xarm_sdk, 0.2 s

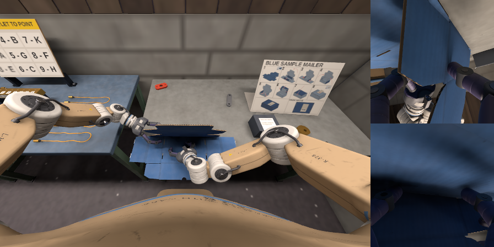R 369 30 817, 69 32 -65, -41 91 1, 73, tips 0 -45 145, 0 44 146. L 401 124 855, -23 -82 -53, 89 -40 22, 31, tips 0 26 146, 0 -21 147. Base. Head 0 54. Camera 89 1 1412, 58 0 -81, 0 -100 0
right.set_servo_cartesian([369.4, 30.2, 816.6, 179.0, 49.6, -156.6])
right.set_gripper_position(490)
right.move_thumb(0.0, -45.4, 145.1)
right.move_index(0.0, 43.9, 146.4)
left.set_servo_cartesian([401.1, 124.3, 855.1, 157.1, 54.9, 46.7])
left.set_gripper_position(206)
left.move_thumb(0.0, 26.2, 146.3)
left.move_index(0.0, -21.0, 146.7)
base.move(0.0, 0.0, 0.0)
head.move(-0.1, 54.3)

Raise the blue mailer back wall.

right.set_servo_cartesian([370.2, 28.5, 806.9, 180.2, 48.9, -155.8])
right.set_gripper_position(495)
right.move_thumb(0.0, -45.4, 146.4)
right.move_index(0.0, 45.3, 148.1)
left.set_servo_cartesian([380.6, 126.1, 840.3, 154.0, 50.6, 37.7])
left.set_gripper_position(90)
left.move_thumb(0.0, 18.2, 145.3)
left.move_index(0.0, -21.1, 146.6)
